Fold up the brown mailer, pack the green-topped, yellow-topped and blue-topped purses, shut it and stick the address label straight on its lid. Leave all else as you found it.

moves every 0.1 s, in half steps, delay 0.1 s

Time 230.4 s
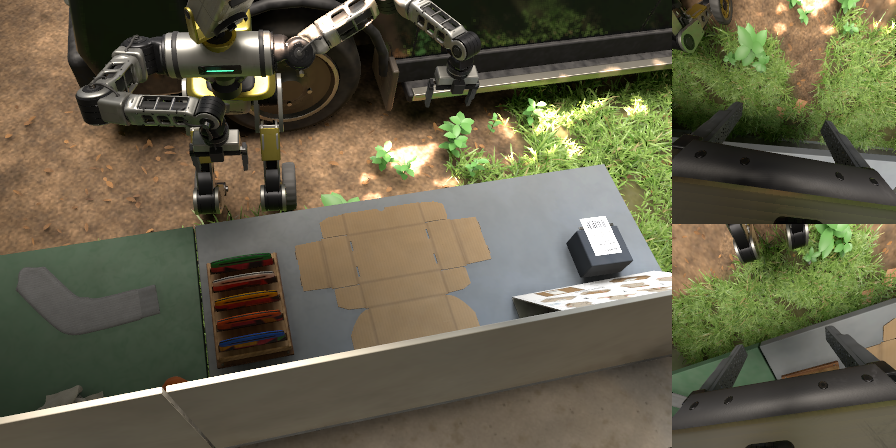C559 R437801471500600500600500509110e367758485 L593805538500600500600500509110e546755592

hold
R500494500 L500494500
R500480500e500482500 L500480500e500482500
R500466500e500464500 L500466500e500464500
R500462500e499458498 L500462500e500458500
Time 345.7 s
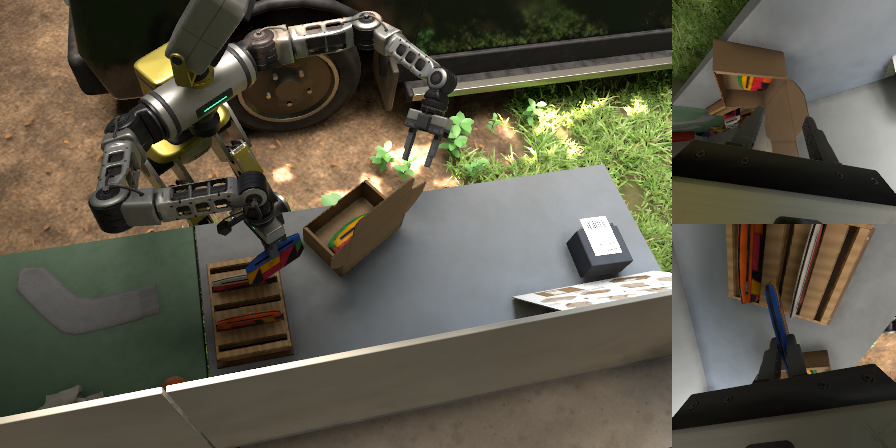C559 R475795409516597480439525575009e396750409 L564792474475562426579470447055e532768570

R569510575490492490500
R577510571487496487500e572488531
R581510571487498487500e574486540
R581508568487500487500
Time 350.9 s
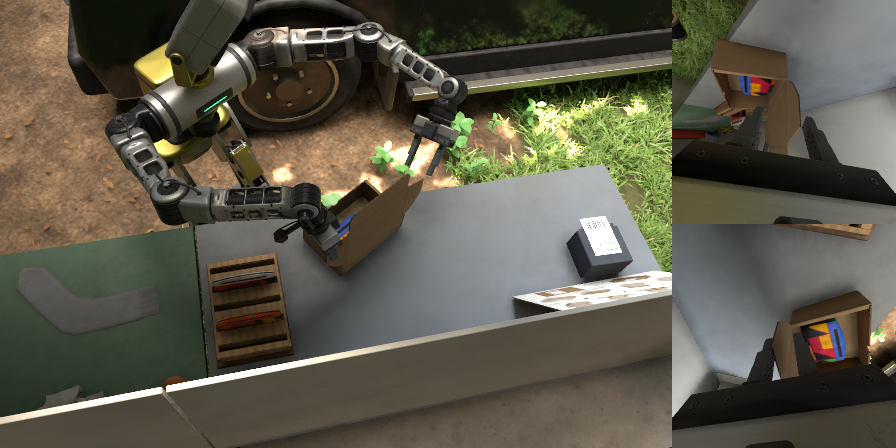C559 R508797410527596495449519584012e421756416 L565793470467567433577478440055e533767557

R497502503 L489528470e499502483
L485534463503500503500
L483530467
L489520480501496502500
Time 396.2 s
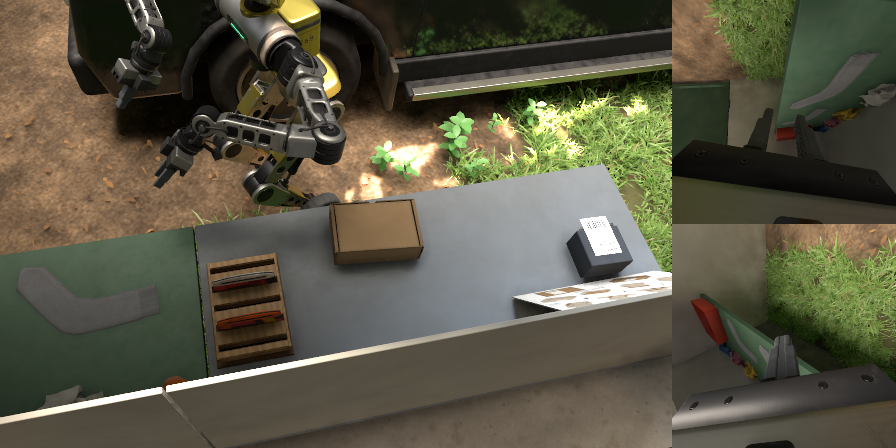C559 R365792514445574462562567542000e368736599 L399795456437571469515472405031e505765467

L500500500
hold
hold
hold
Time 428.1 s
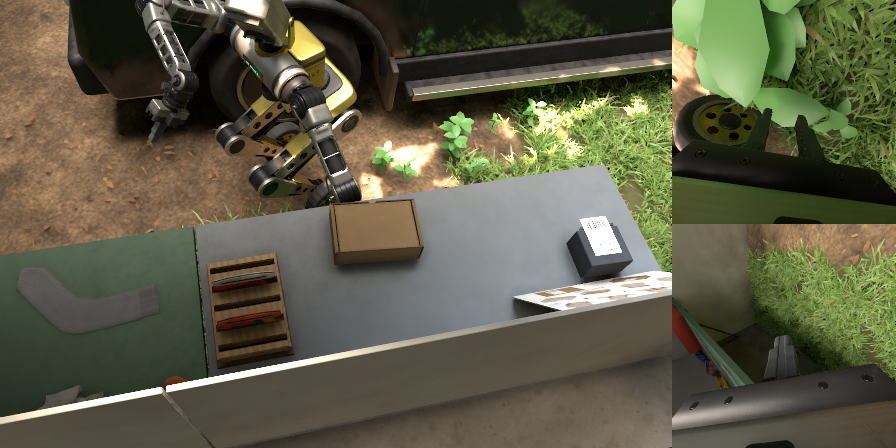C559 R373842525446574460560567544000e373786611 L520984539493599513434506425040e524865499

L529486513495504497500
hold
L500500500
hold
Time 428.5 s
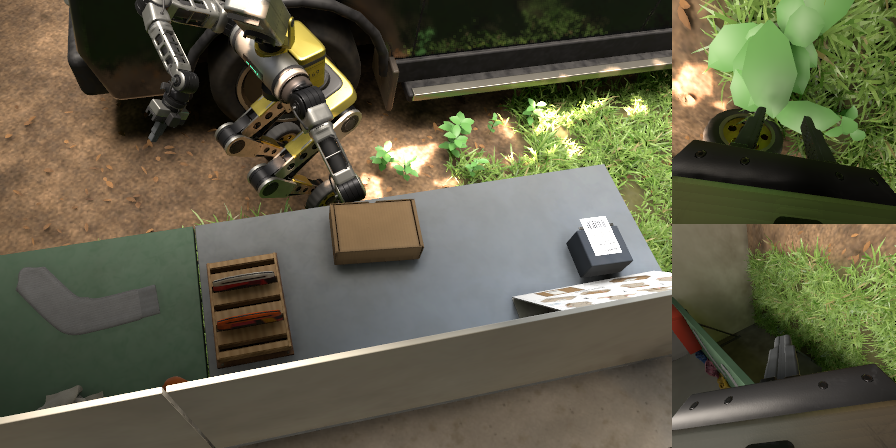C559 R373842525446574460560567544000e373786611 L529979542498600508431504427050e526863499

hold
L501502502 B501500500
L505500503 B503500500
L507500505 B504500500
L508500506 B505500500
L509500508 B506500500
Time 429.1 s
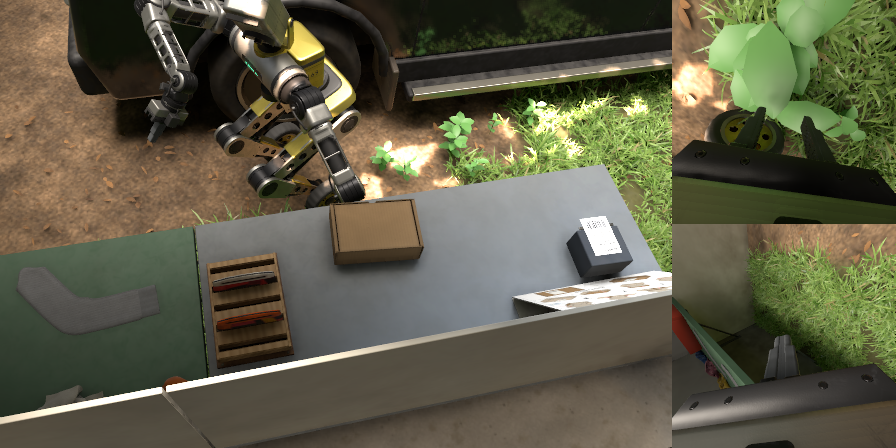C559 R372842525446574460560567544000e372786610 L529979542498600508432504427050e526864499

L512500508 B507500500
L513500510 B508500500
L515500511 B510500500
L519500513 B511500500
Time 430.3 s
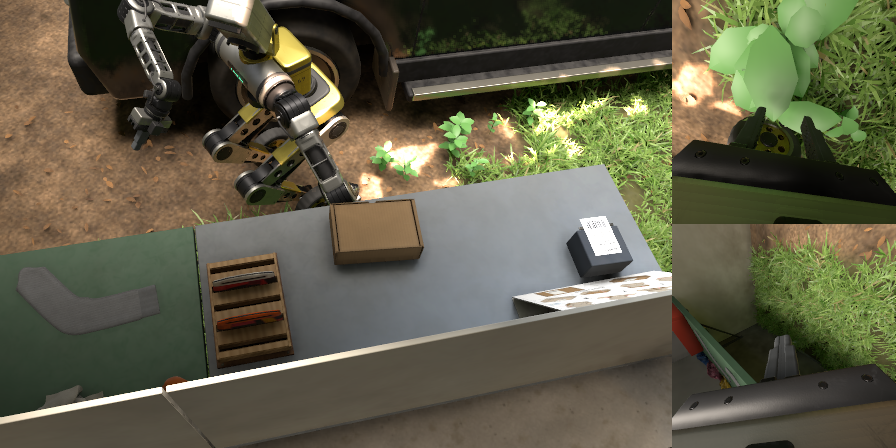C559 R361842516446574460560567544000e360786602 L529979543498600508432504427050e518867496

L528500521 B516500501
L528500521 B517500500
L528500518 B517500500
L528500518 B517500500
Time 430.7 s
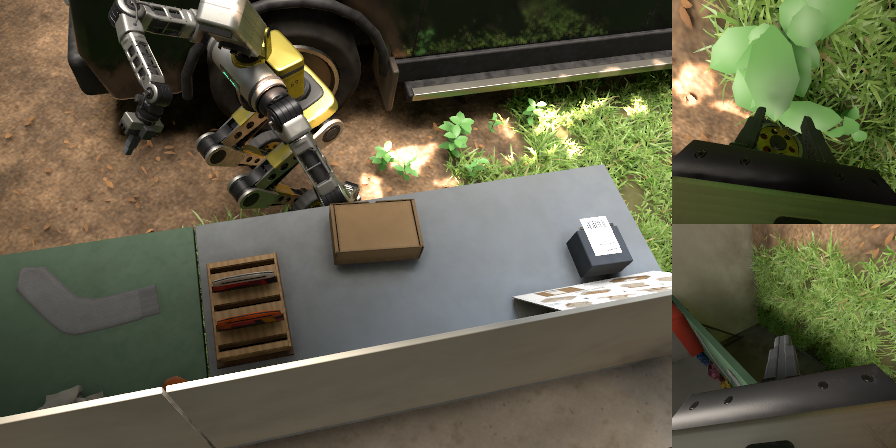C559 R355842512446574460560567544000e355786597 L529979543498600508432504427050e514869495

L528500521 B517500500
L528500521 B517500500
L528500521 B517500501
L526500520 B517500501
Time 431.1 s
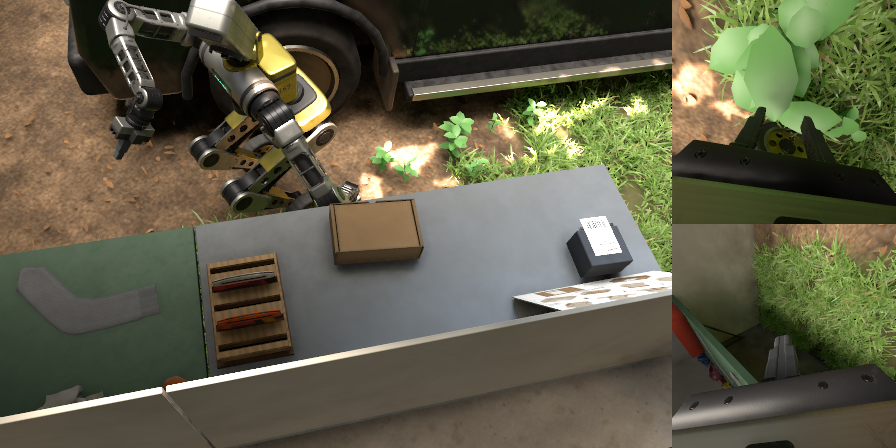C559 R349842507446574460560567544000e349786593 L529979543498600508432504427050e510871494

L526500520 B516500500
L526500520 B516500500
L524500519 B515500500
L524498517 B515500500
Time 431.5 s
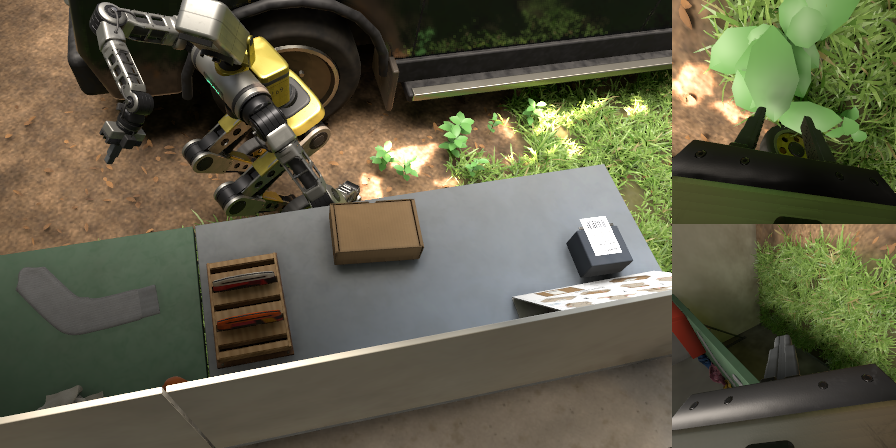C559 R343842502446574460560567544000e342786587 L529979543498600508432504427050e505873494

L524500517 B514500500
L521500516e500512516 B513500501
L520500515 B513500501
L519500513 B512500500
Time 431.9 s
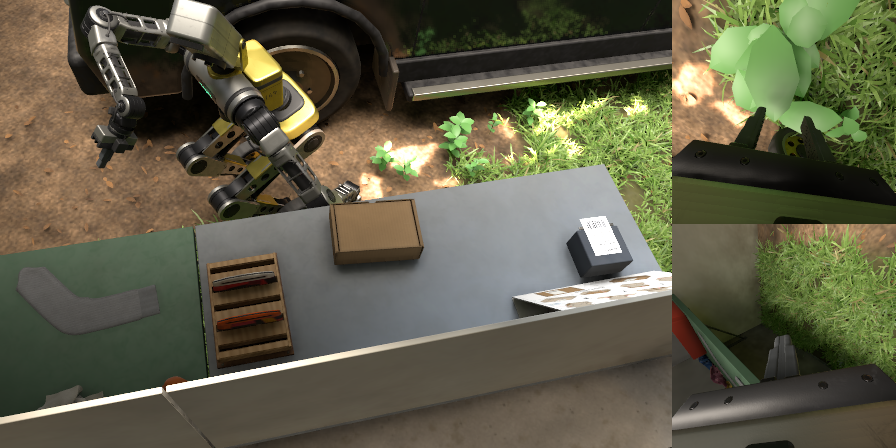C559 R338842499446574460560567544000e337786584 L529979543498600508432504427050e501875494

L519500513 B511500500
L516500513 B510500500
L515500511 B509500500
L513500510 B508500500
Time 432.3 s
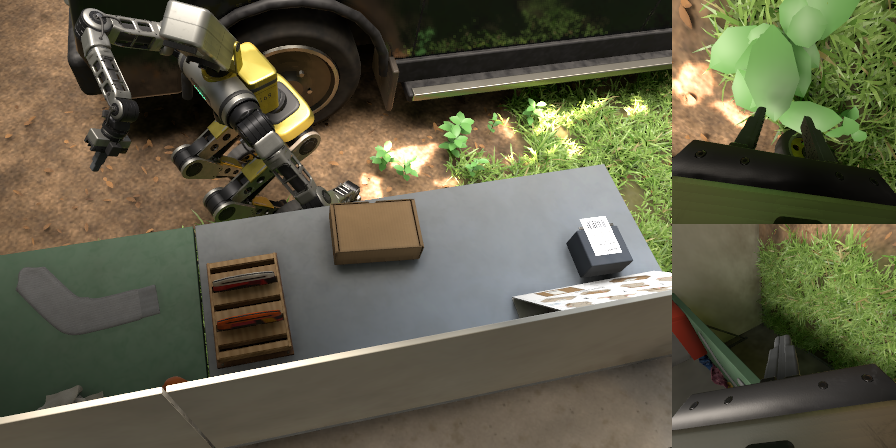C559 R335842496446574460560567544000e334786582 L529979543498600508432504427050e500876495

L511500507 B507500500
L509500505 B505500500
L507500505 B504500500
L504500505 B503500500
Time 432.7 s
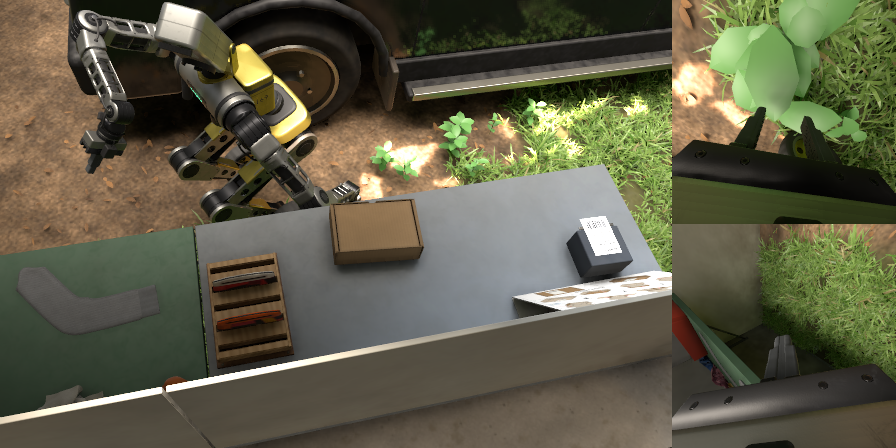C559 R332842494446574460560567544000e331786580 L529979543498600508432504427050e498877495

L503500503 B502500500
L500500497
L496500493500502500500 B501500501
R503500497 L495500491 B500500504
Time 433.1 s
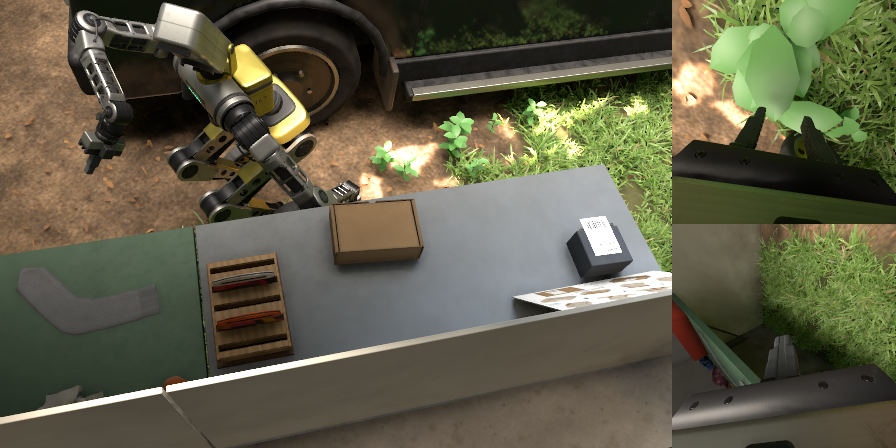C559 R332842494446574460560567544000e331786579 L529979543498600508432504427050e497877495

R505500493500498500500 L495500494500502500500 B500500507
R506500492 L498500494500502500500 B500500510
R506500492500498500500 L498500491500504500500 B500500512
R508500494500498500500 L497500487500504500500 B500500515
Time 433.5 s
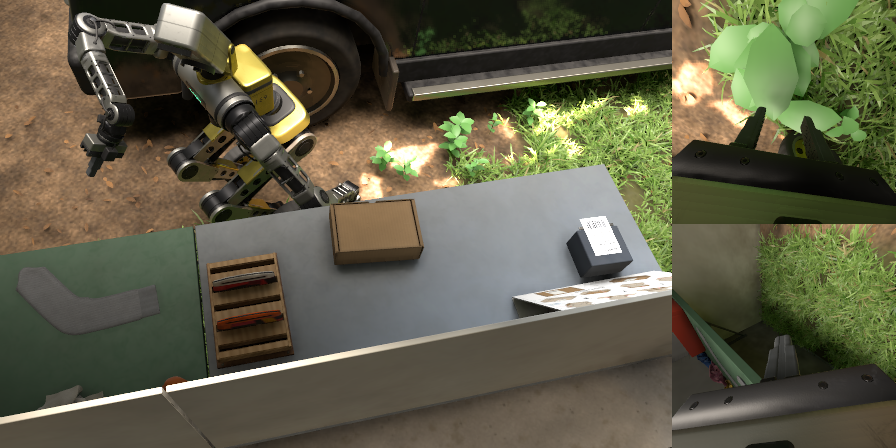C559 R334842491448574459559567546000e331786577 L529979543498600508432504427050e498876495

R508500494500498500500 L494500484500504500500 B500500517
R506500492500498500500 L493500482500506500500 B500500519
R505500493500498500500 L492500478500506500500 B500500520
R505500496500498500500 L493500475500506500500 B500500521
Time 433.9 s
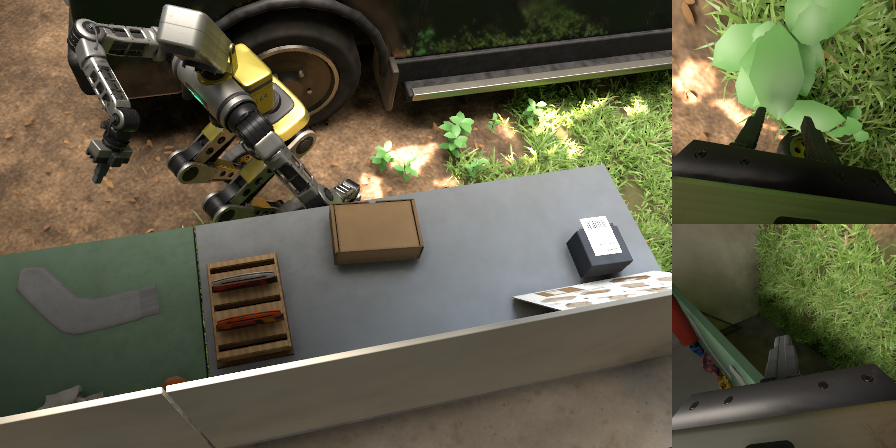C559 R340842485450574455555567550000e332786570 L529979545498600508433504426050e502875496

R505500496500498500500 L493500472500508500500 B500500522
R505500496 L492500471500508500500 B500500523
R503500497 L492500471500508500500 B500500523
L489500470500508500500 B500500523
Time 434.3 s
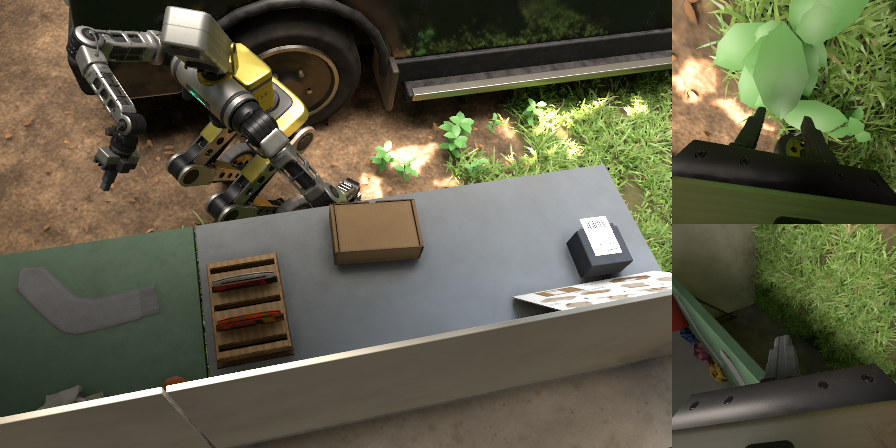C559 R348842478454575451551567555000e333786562 L530979546498600508434504425050e508873497

L492500471500508500500 B500500522
R498500501 L490500469500508500500 B500500521
R497500503 L492500471500508500500 B500500519
R494500502 L492500471500508500500 B500500517
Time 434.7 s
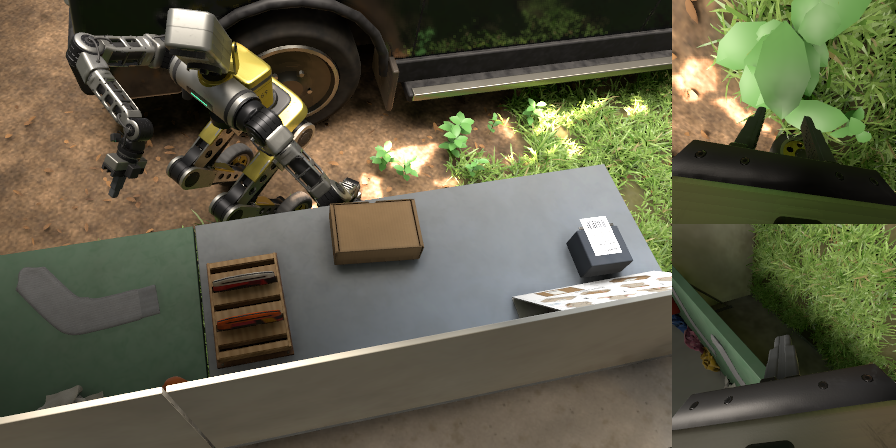C559 R354842473457575449547567557000e334786557 L530979547498600508434505425050e511871498

R493500504 L493500472500508500500e492494481 B500500515
R494500505500502500500 L493500475500508500500 B500500513
R494500505 L493500479500506500500 B500500510
R492500506500502500500 L494500484500504500500 B500500507
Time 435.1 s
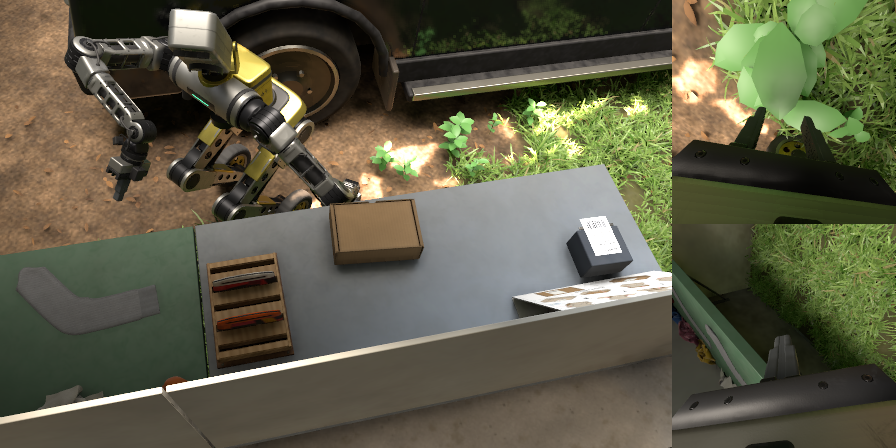C559 R358842471459574447545567559000e334786554 L530979545498600508433505425050e514869498

R489500506500502500500 L494500484500504500500 B500500504
R491500505500504500500 L495500488
R491500505 L498500491500502500500
R494500505 L498500494
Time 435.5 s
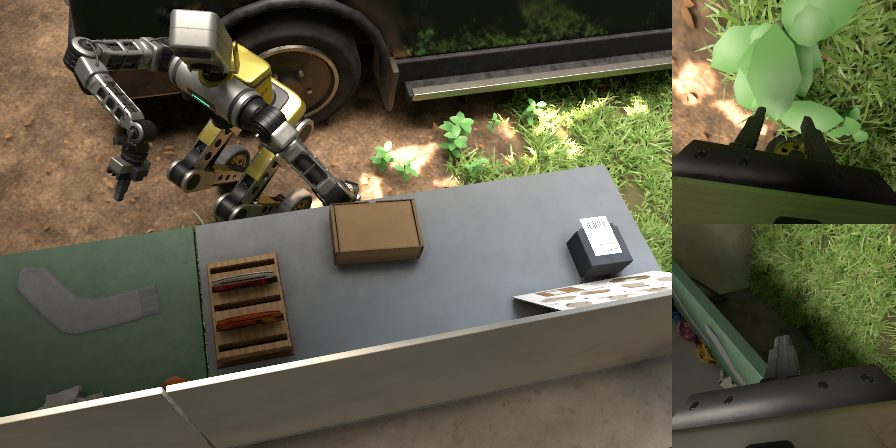C559 R357842471459574447546567559000e333786553 L529979544499600508432505427050e515867497

hold
L499500498
R500500500
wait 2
L490500539497500497500
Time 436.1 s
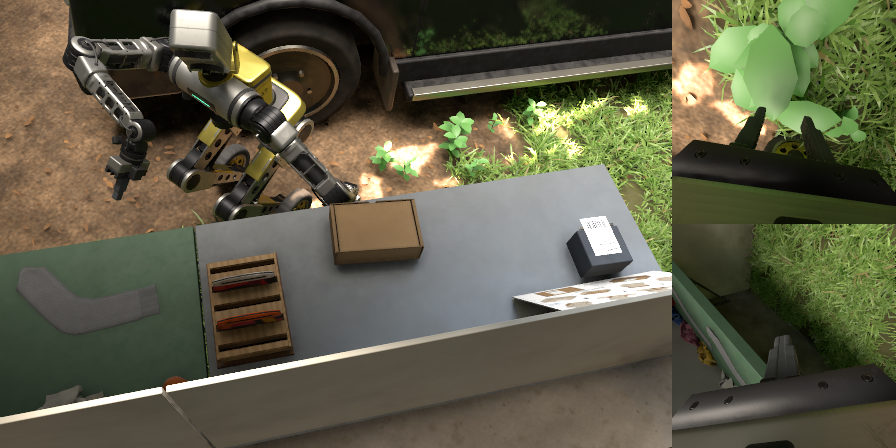C559 R357842472459574447546567559000e333786554 L529979543499600508432505427050e515867497

L483500576496500495500
L478500593493500495500
L478500590493500495500
L480502592493502495500
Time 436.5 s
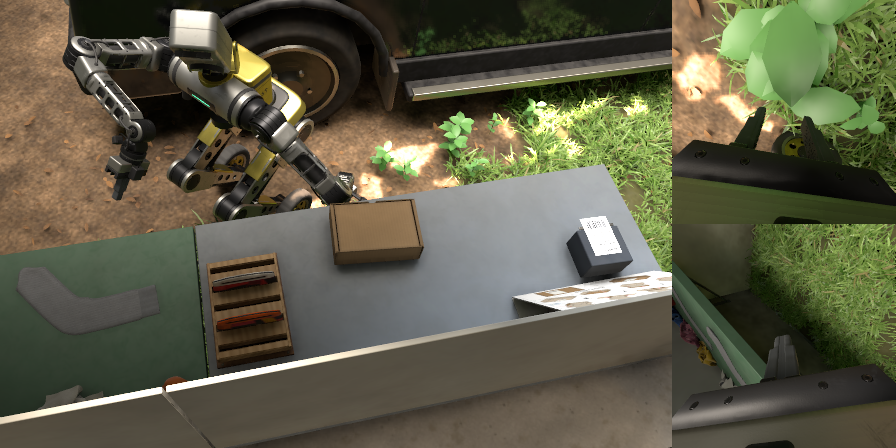C559 R357842472459574447546567559000e333786554 L526979555501600505432504427050e514873503

L480508586495502494500e482544564
L480530573e474546566
L482548554499500498500e470542564
L489536530
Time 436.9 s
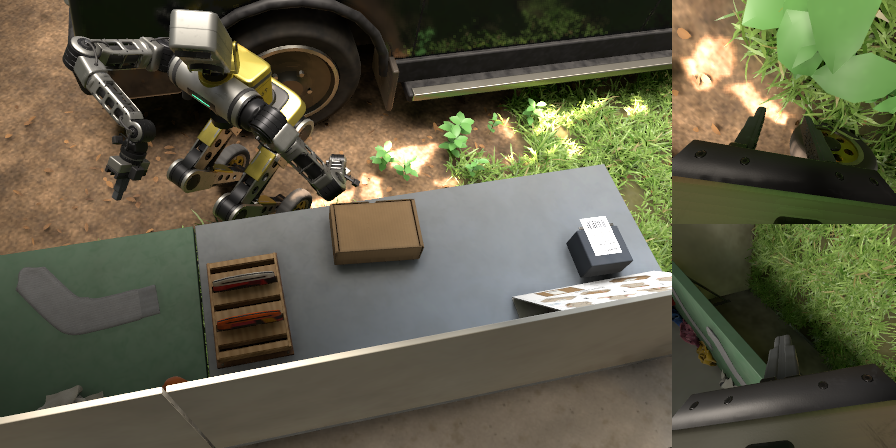C559 R357842472459574447546567559000e333786554 L521984575505600501432504427050e508885520

hold
L500500500
hold
hold
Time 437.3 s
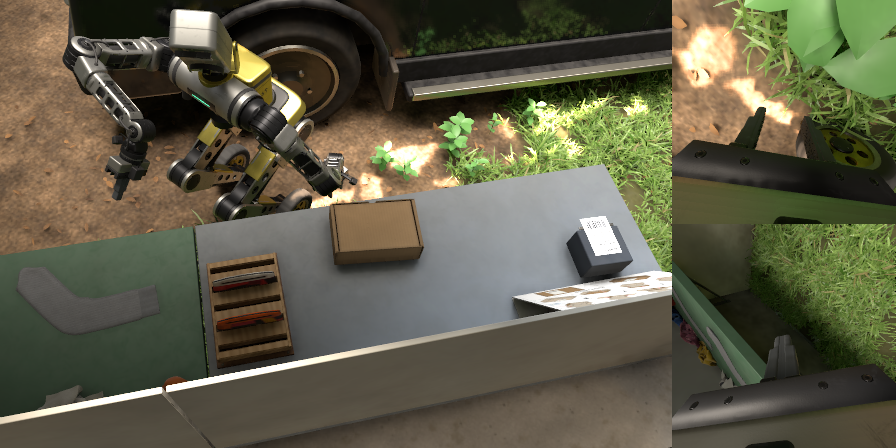C559 R357842472459574447546567559000e333786554 L520987578505600501432504427050e507885522

L500506500
L500510500
L500512500
L500510500
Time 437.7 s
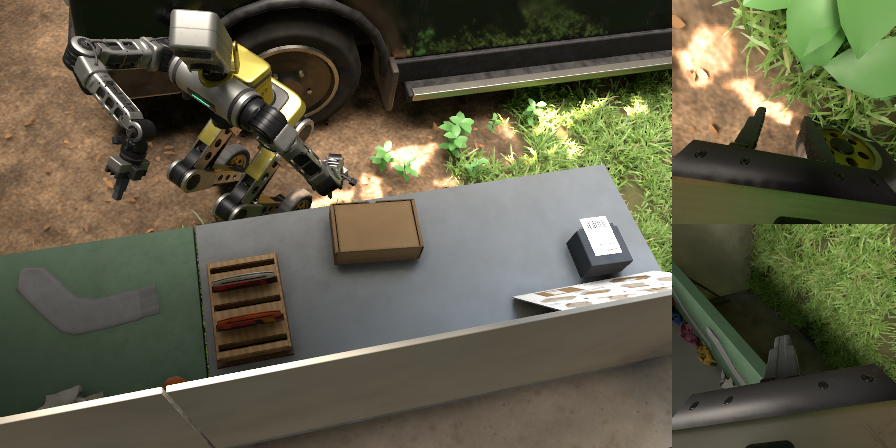C559 R357842472459574447546567559000e333786554 L520988578505600501432504427050e507886523

L500512500
L500512500
L500512500
L500510500
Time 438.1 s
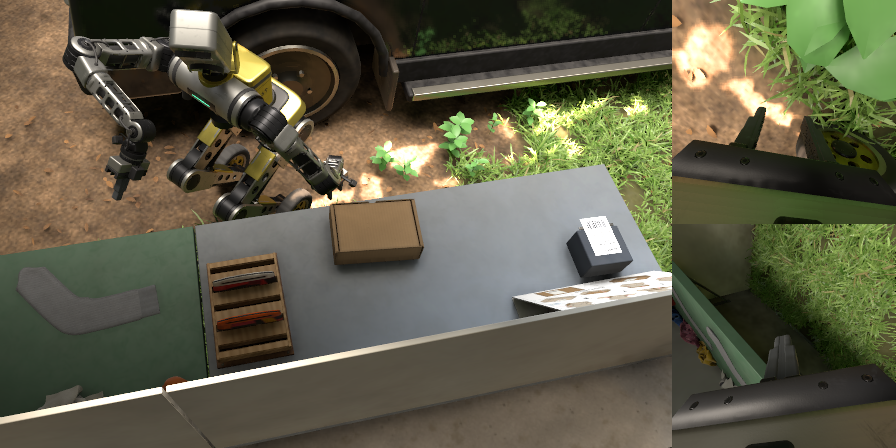C559 R357842472459574447546567559000e333786554 L520990577505600501432504427050e506887524

L500510500
L500510500
L500512500
L500512500
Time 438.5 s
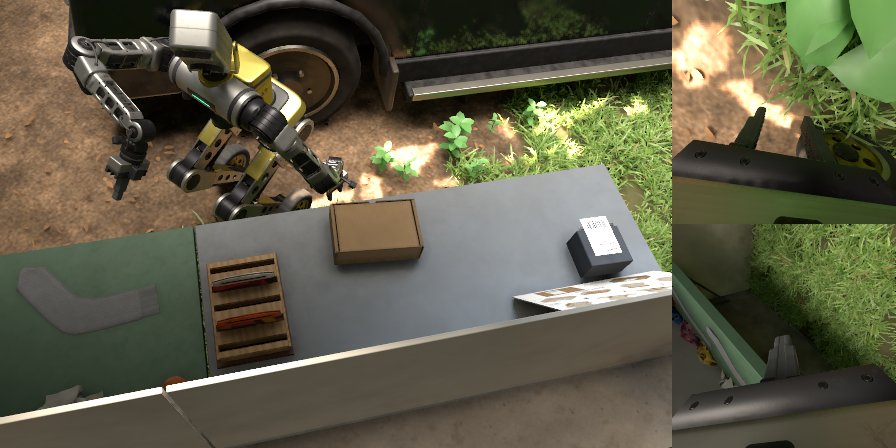C559 R357842472459574447546567559000e333786554 L520993577505600501432504427050e505888526

L500512500
L500512500
L500512500
L500510500
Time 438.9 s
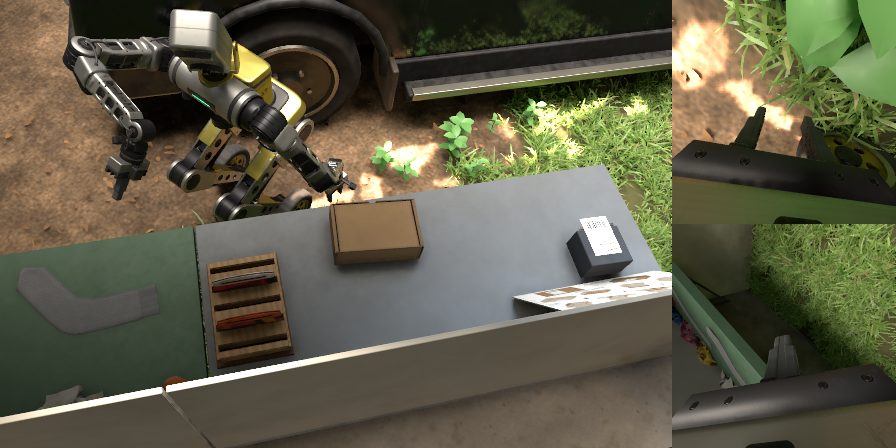C559 R357842472459574447546567559000e333786554 L520996577505600501432504427050e504889529

L500510500
L500512500
L500512500
L500510500
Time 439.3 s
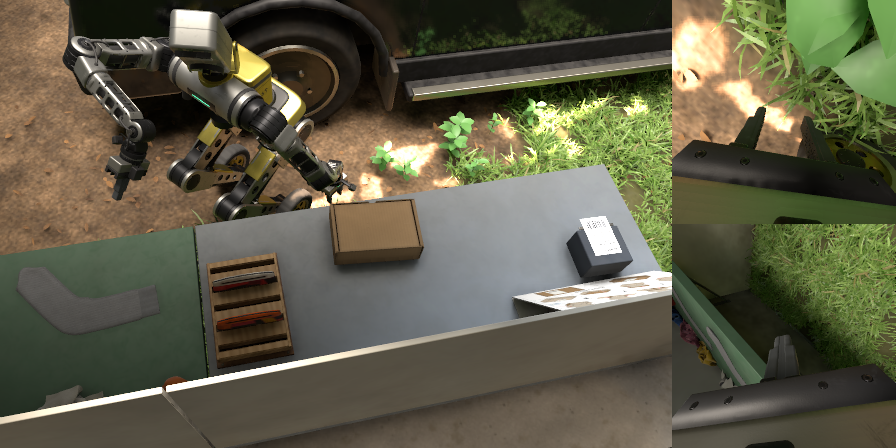C559 R357842472459574447546567559000e333786554 L520998577505600501432504427050e503889530

L500510500
L500512500
L500512500
L501512502
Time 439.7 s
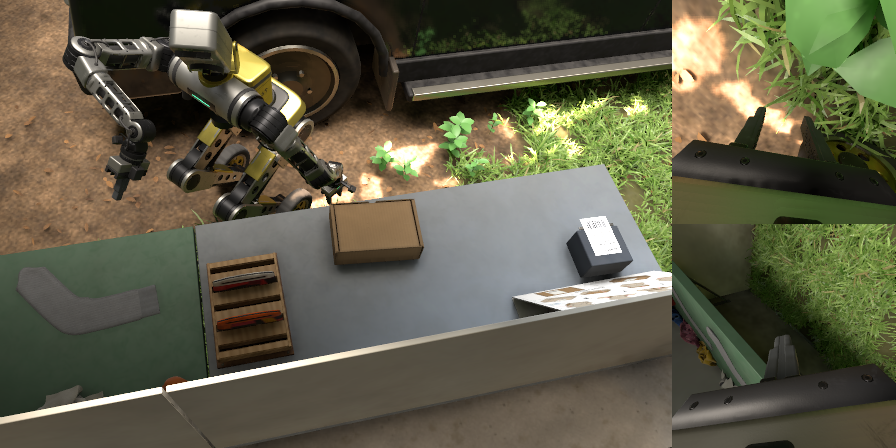C559 R357842472459574447546567559000e333786554 L520999577505600501432504427050e501891533

L501512502
L500512500
L499510498
L500510500
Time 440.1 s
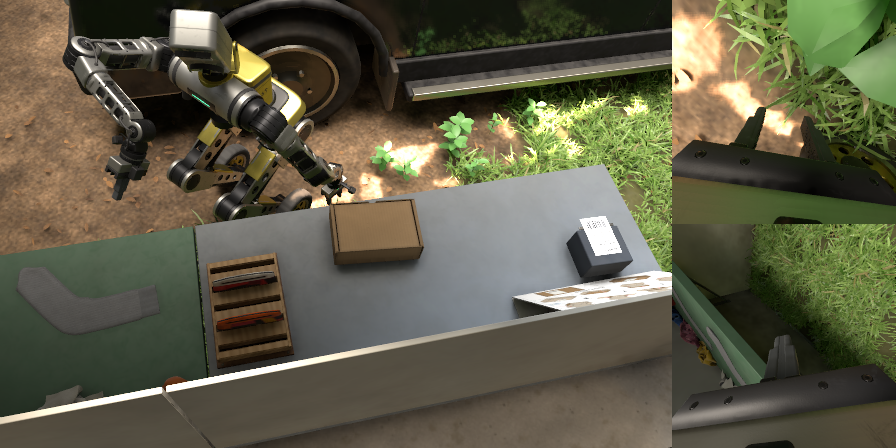C559 R357842472459574447546567559000e333786554 L520999578505600501432504427050e500891536

L500512500
L500512500
L500512500
L500510500
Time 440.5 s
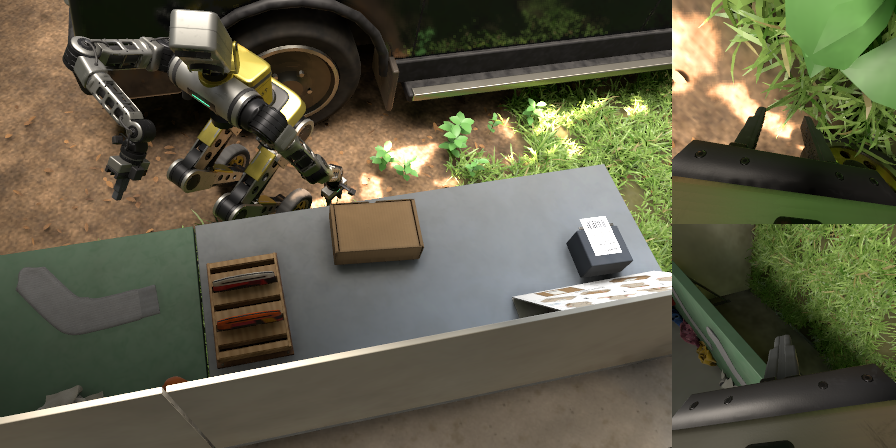C559 R357842472459574447546567559000e333786554 L520999577505600501432504427050e498892539

hold
hold
hold
L503502497
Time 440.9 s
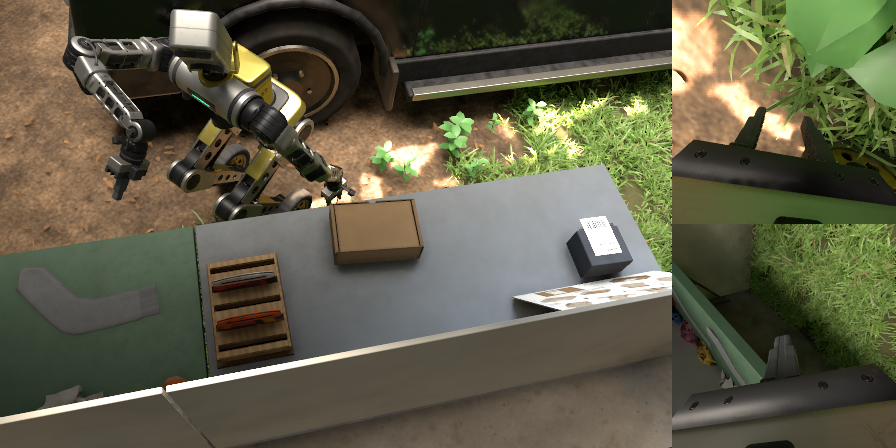C559 R357842472459574447546567559000e333786554 L520999578505600501432504427050e496892541

L505502493
L506500492499500498500
L508500491
L508500491500500497500
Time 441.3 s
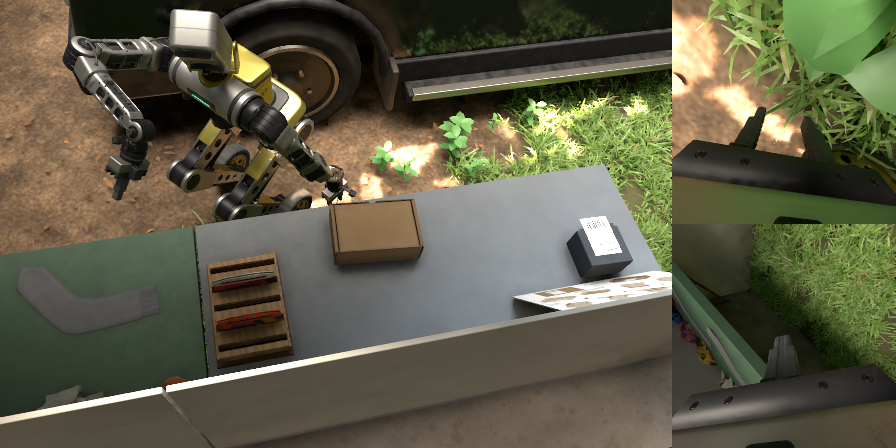C559 R357842472459574447546567559000e333786554 L521999576506600501432504427050e497892541

L508500491
L508500491
L508500494502500499500
L509500492
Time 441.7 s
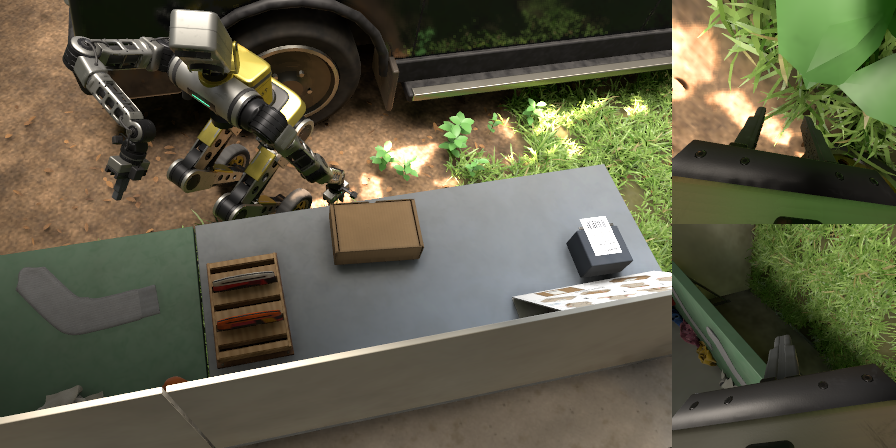C559 R357842472459574447546567559000e333786554 L523999574507600501432506427050e498892539

L508500491
L508500491
L506500492500500497500
L506500492
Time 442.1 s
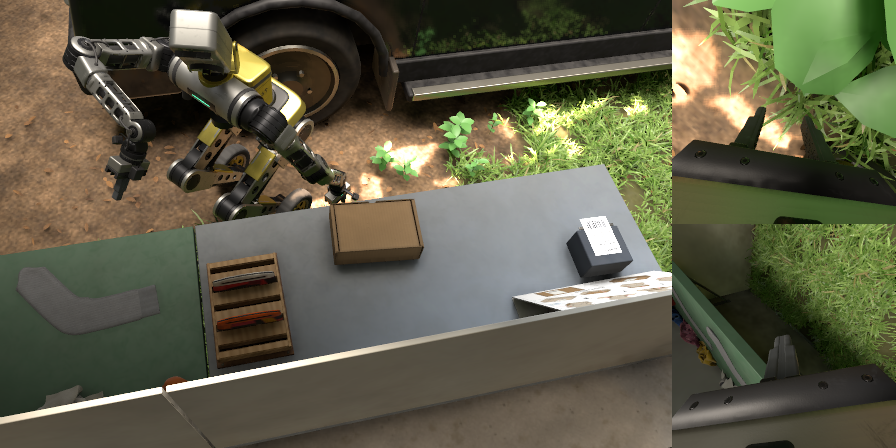C559 R357842472459574447546567559000e333786554 L525999572508600502432507427050e498892538

L508500491
L508500491
L508500491500500497500
L508500491
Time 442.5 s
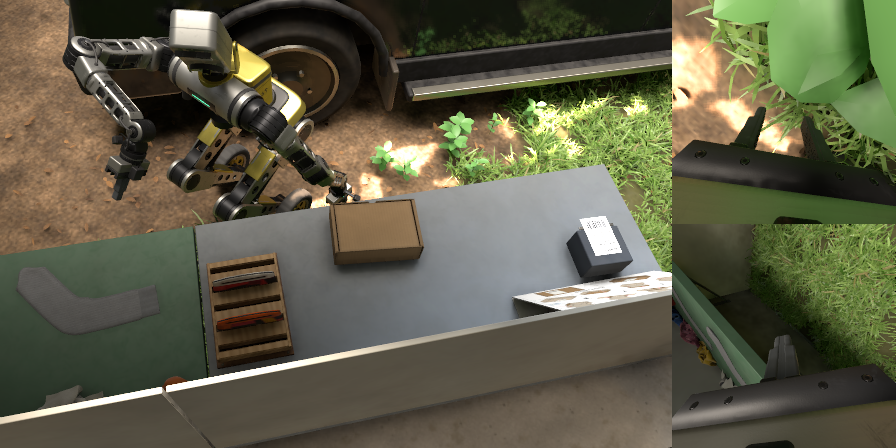C559 R357842472459574447546567559000e333786554 L526999571509600502432508427050e499892537

L508500491
L508500491
L508500491
L508500491500498497500
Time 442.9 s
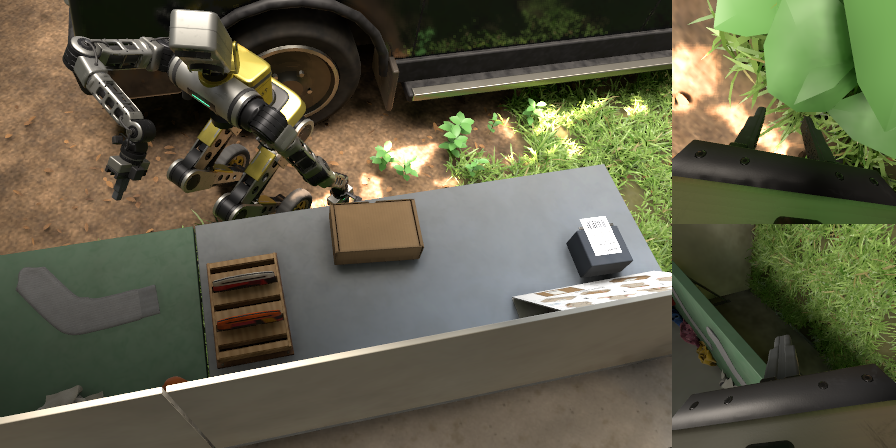C559 R357842472459574447546567559000e333786554 L528999569510600502432508427050e499891536

L506500492
L506500492
L509500492
L510500490500500497500
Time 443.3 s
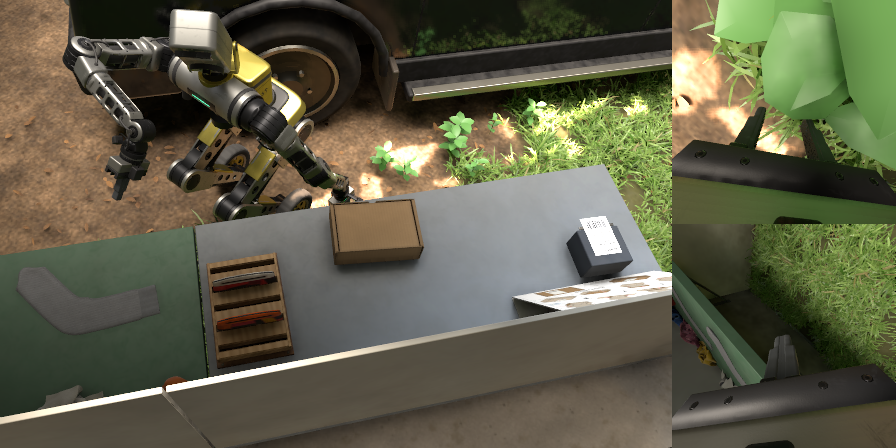C559 R357842472459574447546567559000e333786554 L529999567511599502433509426050e500891535

L509500492
L508500491
L509500492502502499500
L508500491
